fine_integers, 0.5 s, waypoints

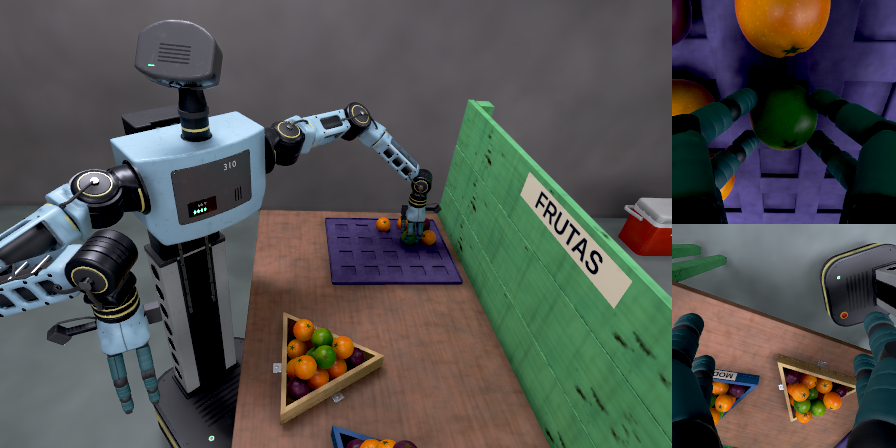R 402 -316 324, 0 0 -100, -96 29 0, 112, tips 19 -66 131, 19 66 131, -19 66 131, -19 -66 131. L 253 668 45, 0 0 -100, 79 -61 0, 37, tips 19 26 131, 19 -27 131, -19 -28 131, -19 27 131. Base. Camera 891 -398 928, -56 59 -58, 68 73 8
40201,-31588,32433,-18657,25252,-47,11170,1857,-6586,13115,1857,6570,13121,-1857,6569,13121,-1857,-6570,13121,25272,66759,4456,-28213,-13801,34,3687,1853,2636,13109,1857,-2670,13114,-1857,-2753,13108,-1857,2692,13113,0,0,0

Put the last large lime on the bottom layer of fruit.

40223,-31554,32434,-18658,25252,-46,11170,1857,-6583,13117,1857,6567,13123,-1857,6567,13123,-1857,-6567,13123,25267,66559,6858,-28212,-13800,34,1969,1856,2257,13026,1857,-1952,12920,-1857,-1926,12902,-1857,1919,12930,-10,-4,0
